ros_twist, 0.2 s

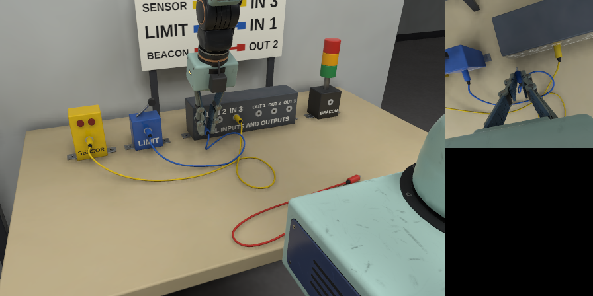R 638 63 866, 26 1 -97, 1 -100 -1, 13. Base. Camera -132 315 1250, 82 -31 -48, -36 -93 0

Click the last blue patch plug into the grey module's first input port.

twist: {linear: {x: 0.008, y: -0.001, z: -0.007}, angular: {x: 0.00, y: 0.00, z: 0.00}}
gripper: {position: 0.000}
cmd_vel: {linear: {x: 0.000, y: 0.000}, angular: {z: 0.00}}
